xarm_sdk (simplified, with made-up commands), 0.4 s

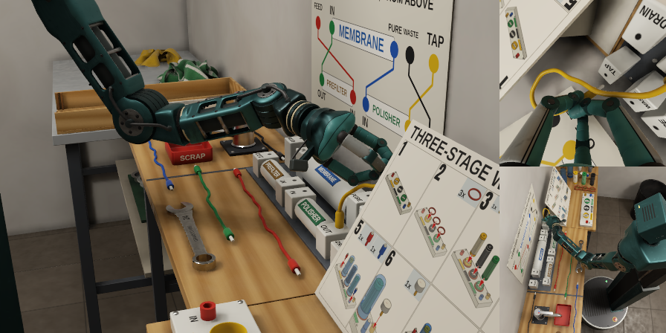R 468 -534 153, 51 -69 -52, 46 73 -51, 6, tips 0 -7 153, -12 -7 128, -12 7 153. Base. Camera -184 -1300 538, 44 83 -34, 88 -48 -3
arm.set_servo_cartesian([467.6, -534.3, 152.6, -135.3, 43.1, -178.2])
arm.set_gripper_position(36)
arm.move_thumb(0.0, -6.7, 152.8)
arm.move_index(-12.2, -7.0, 128.5)
arm.move_middle(-11.9, 6.8, 153.1)
base.move(0.0, 0.0, 0.0)

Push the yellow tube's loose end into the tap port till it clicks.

arm.set_servo_cartesian([478.4, -551.6, 137.7, -133.3, 46.8, -174.7])
arm.set_gripper_position(48)
arm.move_thumb(0.0, 16.4, 138.2)
arm.move_index(-12.0, -7.2, 128.5)
arm.move_middle(5.7, -3.5, 141.3)
base.move(-0.1, 0.0, 0.0)
